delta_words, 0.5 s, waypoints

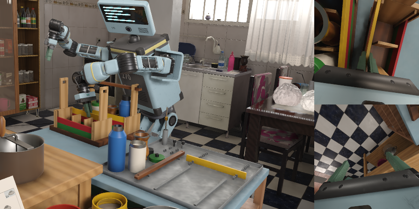R -669 261 2141, -22 97 -9, 38 0 -93, 110. L -331 511 1778, 30 93 -23, -58 -1 -81, 7. Base. Camera 1397, 2 23 97, 100 -7 0

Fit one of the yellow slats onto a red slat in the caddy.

R right 0 L down 5 tipaway 0 close 7 B500500500
